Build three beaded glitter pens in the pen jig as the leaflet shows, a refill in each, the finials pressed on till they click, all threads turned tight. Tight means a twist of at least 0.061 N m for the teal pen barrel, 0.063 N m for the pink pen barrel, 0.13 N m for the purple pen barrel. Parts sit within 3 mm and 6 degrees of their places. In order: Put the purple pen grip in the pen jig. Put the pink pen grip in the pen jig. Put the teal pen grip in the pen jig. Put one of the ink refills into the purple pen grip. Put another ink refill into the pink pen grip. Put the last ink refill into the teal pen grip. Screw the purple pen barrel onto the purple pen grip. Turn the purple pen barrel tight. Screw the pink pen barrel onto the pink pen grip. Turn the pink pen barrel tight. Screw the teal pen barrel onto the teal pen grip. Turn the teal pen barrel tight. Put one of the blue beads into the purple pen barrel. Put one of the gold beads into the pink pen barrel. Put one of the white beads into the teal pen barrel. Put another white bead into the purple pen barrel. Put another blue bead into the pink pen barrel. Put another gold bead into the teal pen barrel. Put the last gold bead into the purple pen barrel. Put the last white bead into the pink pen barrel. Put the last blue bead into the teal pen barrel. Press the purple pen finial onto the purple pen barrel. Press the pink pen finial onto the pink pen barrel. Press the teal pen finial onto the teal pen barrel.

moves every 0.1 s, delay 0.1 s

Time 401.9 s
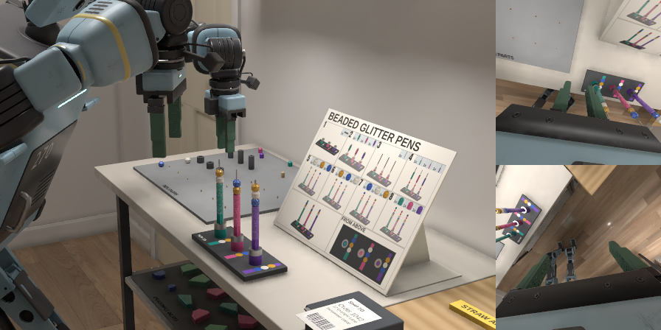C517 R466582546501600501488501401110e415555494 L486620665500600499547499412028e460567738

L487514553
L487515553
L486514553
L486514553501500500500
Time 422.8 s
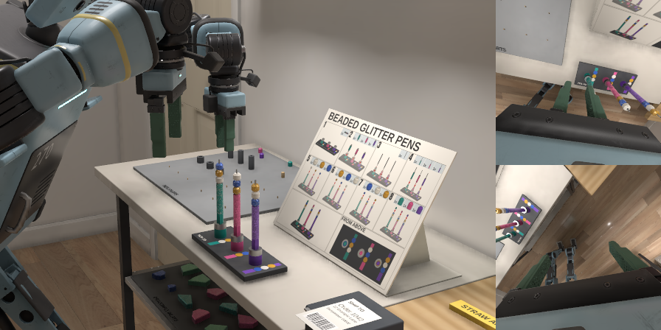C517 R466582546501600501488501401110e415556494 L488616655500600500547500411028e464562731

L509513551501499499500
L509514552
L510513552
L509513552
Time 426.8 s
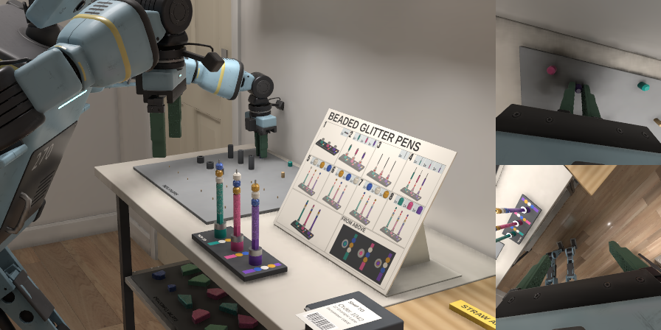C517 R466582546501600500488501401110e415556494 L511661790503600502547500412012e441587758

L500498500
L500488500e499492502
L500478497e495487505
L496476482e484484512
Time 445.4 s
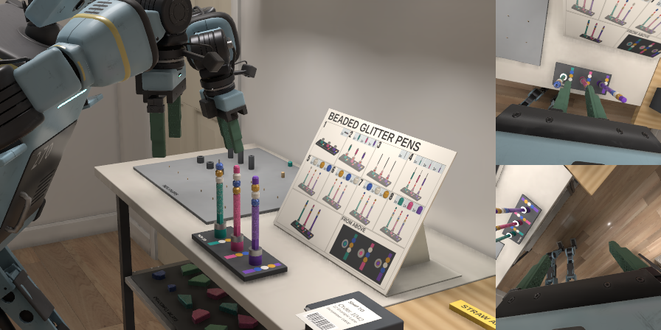C517 R466582546501600501488501401110e415556494 L493609631522597511547500412028e472555704

L496514553
L498514553501500499500
L500516553
L503516553e479512549
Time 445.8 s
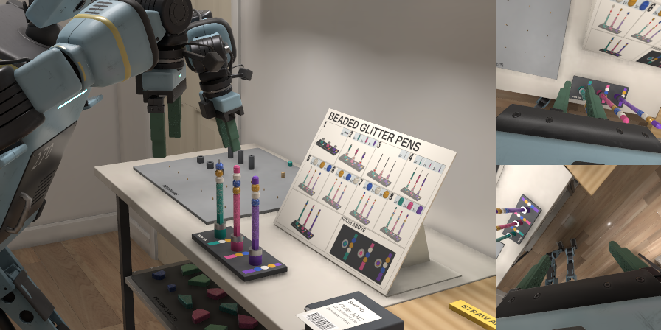C517 R466582546501600501488501401110e415556494 L491615654522597512547500412028e466560726

L506515553e476510545
L509515553e474511542
L511515552
L514515551
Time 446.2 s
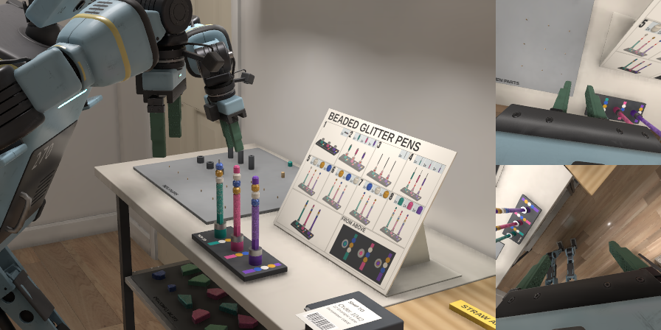C517 R466582546501600501488501401110e415556494 L494622677522597512547500412028e455565745

L517515551501499499500
L519514550
L521514549e477508521
L522514549e479505517
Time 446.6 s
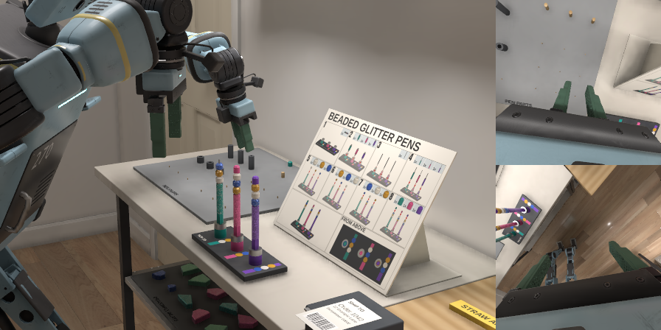C517 R466582546501600501488501401110e415556494 L501628698523597512547500412028e444571756

L521515549
L521515549
L521515549501500499500
L522514549
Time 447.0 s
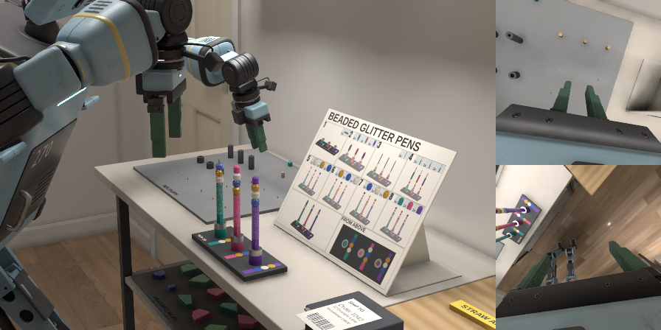C517 R466582546501600501488501401110e415555494 L510635720522597512547500412028e437574761

L521514548
L521514549
L521514549
L521515549500500499500e504501498
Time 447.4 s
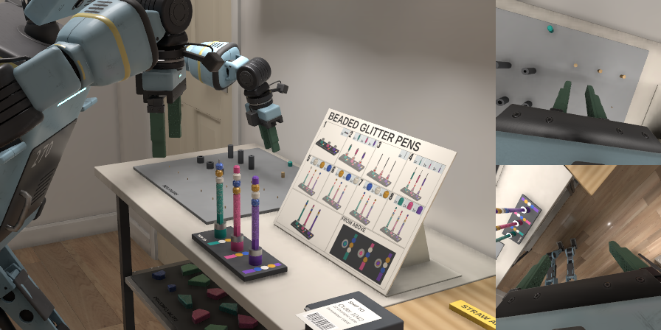C517 R466582546501600501488501401110e415555494 L519641741523596513547500412028e436577762

L521515548
L522513548
L520514545
L515517534
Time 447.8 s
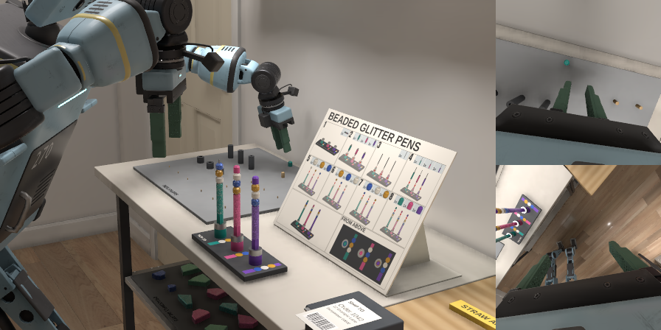C517 R466582546501600500488501401110e415556494 L528647762524596513547500412028e441579759

L510517521
L505510509501500499500
hold
L500500500
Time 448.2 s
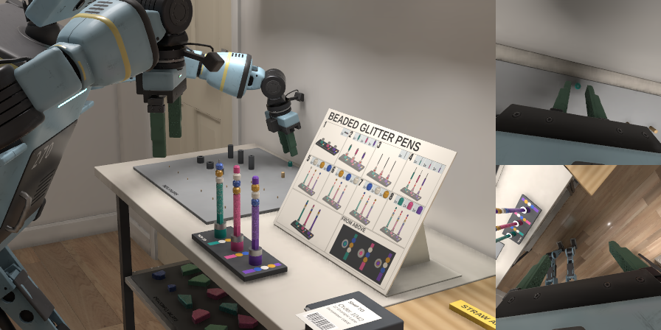C517 R466582546501600500488501401110e415556494 L531653770524596513547500412028e443581757

hold
L500502499
L499509498
L498517497
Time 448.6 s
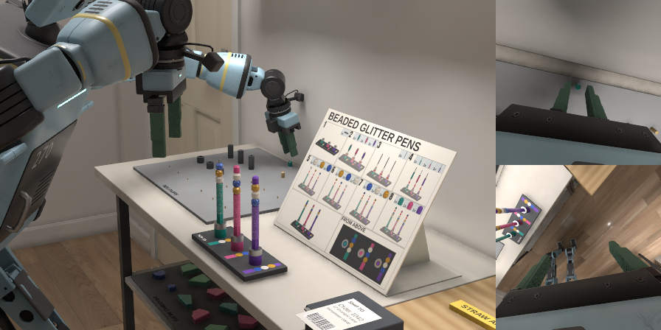C517 R466582546501600500488501401110e415556494 L531653770524596513547500412028e443582757

L498518498
L499515500
L500509500
hold
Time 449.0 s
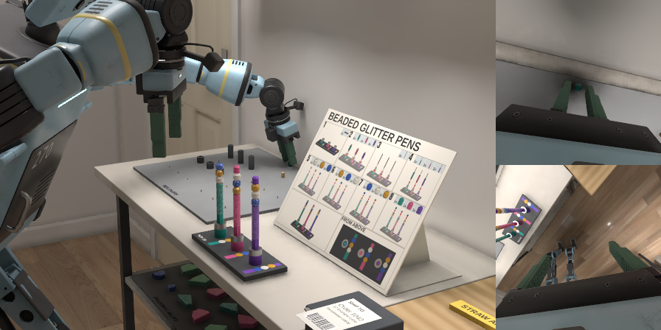C517 R466582546501600500488501401110e415556494 L531660769524596513547500412028e444584756

L500500500
L500500500500500500472
hold
hold
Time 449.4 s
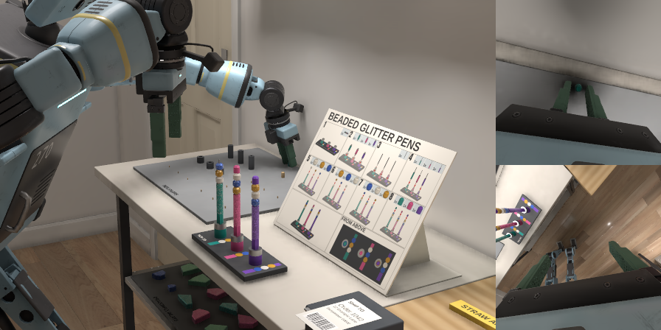C517 R466582546501600500488501401110e415556494 L531661769524596513547500412015e444584756

hold
L499499499
L497490494
L494481487
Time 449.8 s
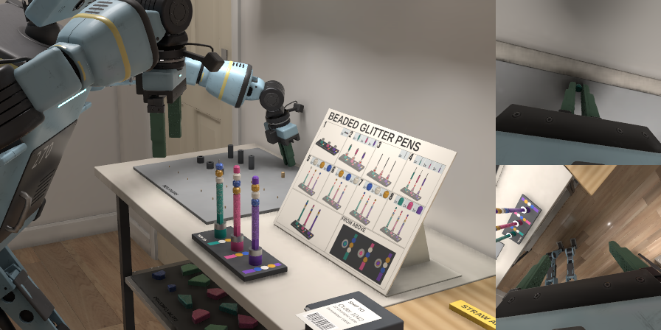C517 R466582546501600500488501401110e415556494 L530660768524596513547500412012e443584757

L488478472e488485510
L482481458
L479482452
L479482452
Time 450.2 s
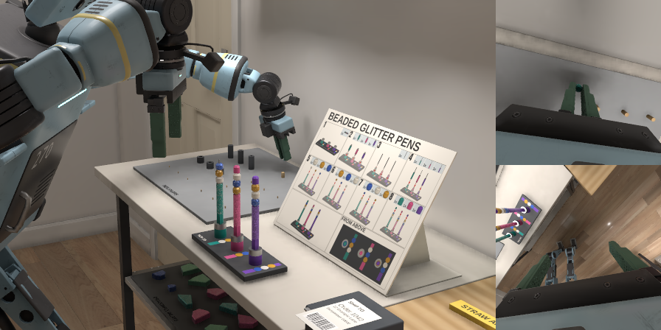C517 R466582546501600501488501401110e415556494 L525652755525596514547500412012e437579761

L479481452
L479481451
L479482451e502492499
L479482451
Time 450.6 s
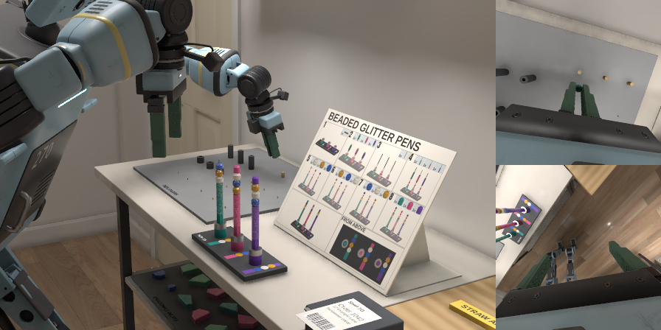C517 R466582546501600500488501401110e415556494 L516643734525596513547500412012e436576762

L479482451
L480482451
L480482452
L479482452e517489487
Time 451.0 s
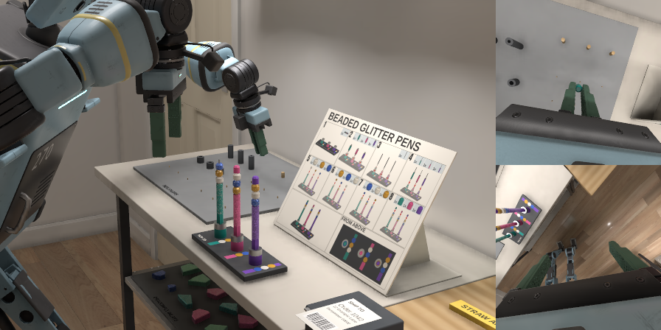C517 R466582546501600500488501401110e415556495 L507636713525596513547500412012e440574759

L479482451e519487485
L479482451e522487481
L480482451e524488477
L480481451e526487473
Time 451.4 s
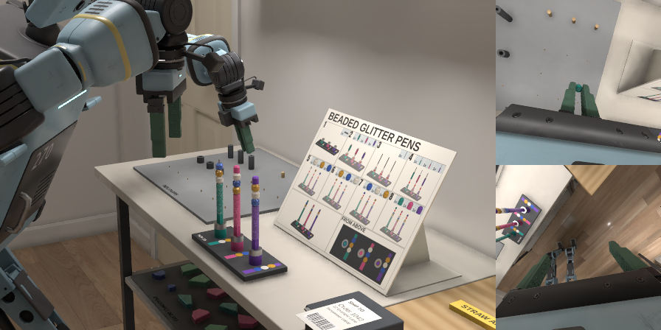C517 R466582546501600500488501401110e415556494 L498628692525596514547500412012e449568751

L482482450499500501500e525485469
L484483450
L486481449
L487482449
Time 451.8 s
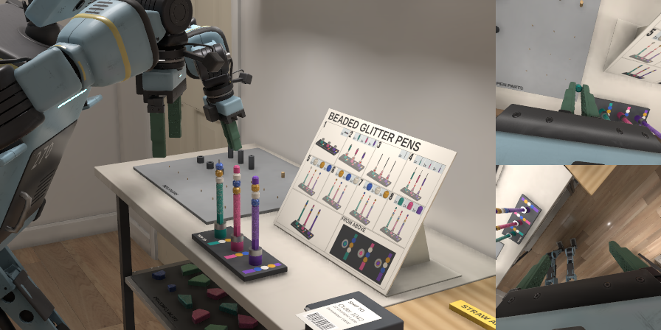C517 R466582546501600500488501401110e415556494 L491620671524596513547500412012e461562736

L489482448e521482455
L491482448
L493481448
L494484450
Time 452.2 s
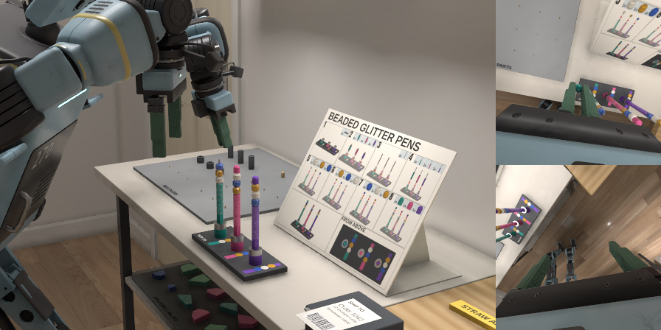C517 R466582546501600500488501401110e415556494 L487612649524596513547500412012e469555716

L495492461
L496501475
L498504489
L500502497
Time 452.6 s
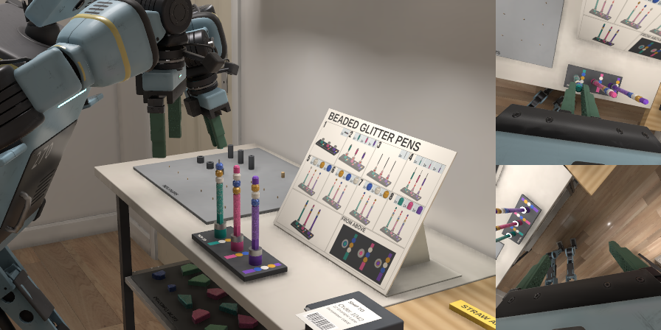C517 R466582546501600500488501401110e415556494 L485609634524596513547500412012e472554704

hold
hold
L500507500
L499514500e501503499
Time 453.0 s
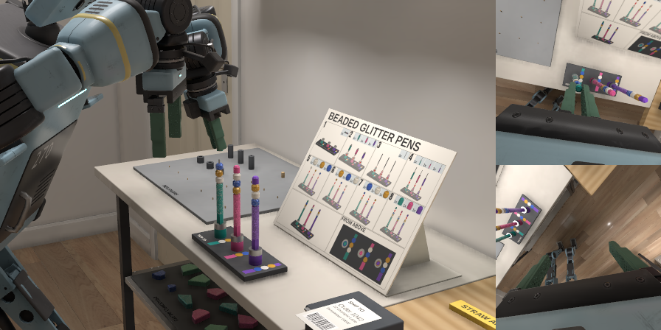C517 R466582546501600500488501401110e415556494 L485610634524596513547500412012e472555704

L499514500
L500510500
L500510500
L500510500
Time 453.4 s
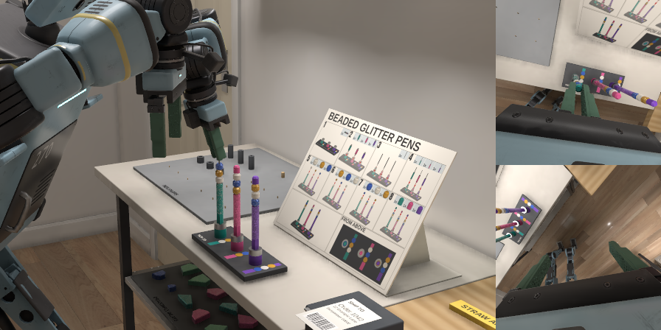C517 R466582546501600500488501401110e415556494 L485616634524596513547500412012e472556704

L500510500
L500512501
L500513501
hold
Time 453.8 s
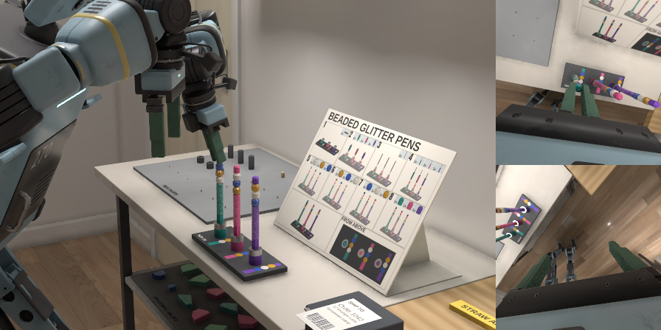C517 R466582546501600500488501401110e415556494 L485616634526596513547499412012e472557703

hold
L500507502
L500502502
L500501501
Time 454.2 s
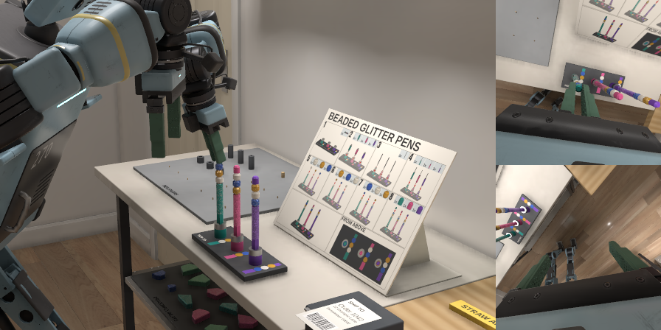C517 R466582546501600500488501401110e415556494 L484616634525596513547500412012e472557704

L500500500500500501513
L500500500
hold
hold
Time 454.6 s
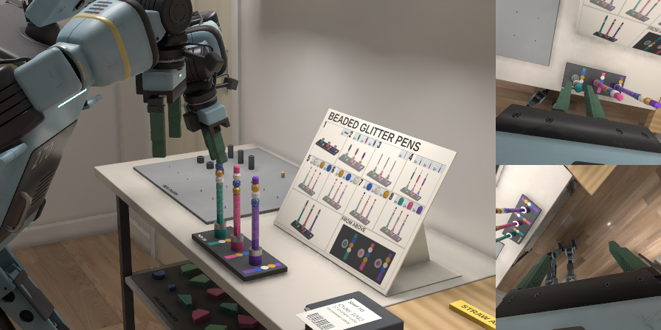C517 R466582546501600500488501401110e415556494 L485616634524596513547500412025e472557704

L500498500
L500489500
L499479501500500500540
L493469505500500500540
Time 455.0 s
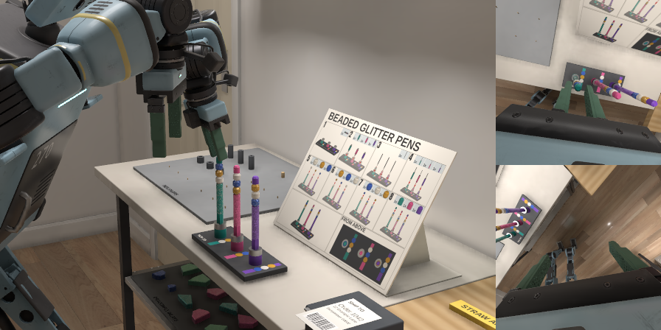C517 R466582546501600500488501401110e415556494 L484612634524596513547500412033e472555704

L484466511500500500537e491479510
L472475518e490482517
L462486524e490488521
L458492527e490491522
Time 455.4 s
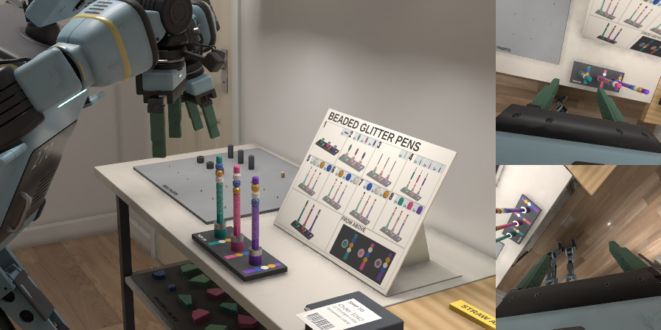C517 R466582546501600501488501401110e415556494 L473601641524596513547500412070e468548711

L460493527e490492521
L467494522e491492516
L476497515
L487498508
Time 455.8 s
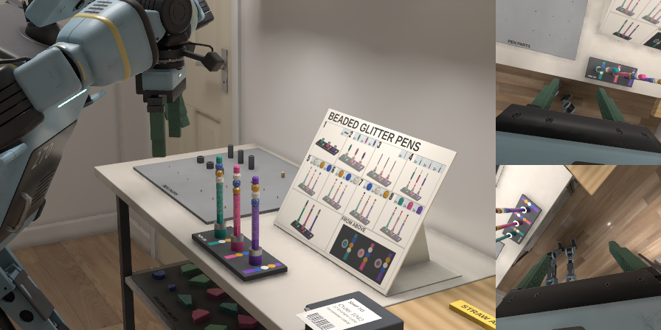C517 R466582546501600501488501401110e415556494 L459598650525596512547499412070e464545718

hold
hold
hold
hold
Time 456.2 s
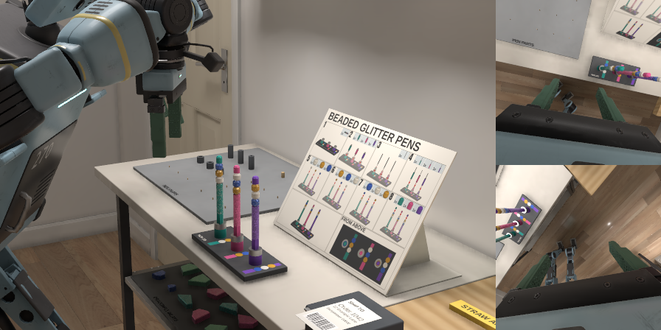C517 R466582546501600500488501401110e415556494 L458598651524596513547500412070e464544719

hold
hold
hold
hold
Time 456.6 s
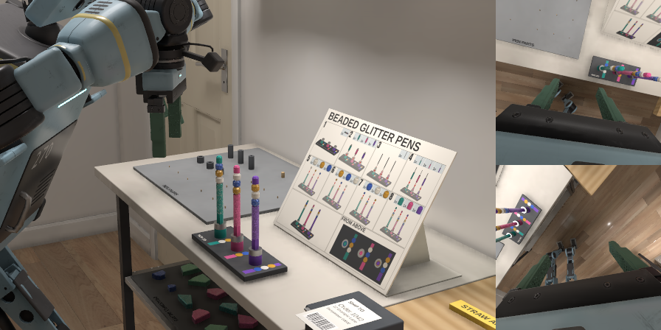C517 R466582546501600500488501401110e415556494 L458598651524596513547500412070e464545719

hold
hold
hold
hold
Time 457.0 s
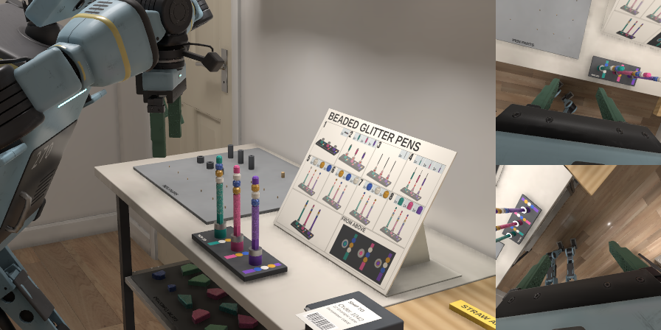C517 R466582546501600500488501401110e415556494 L458598651524596513547500412070e464545719

done
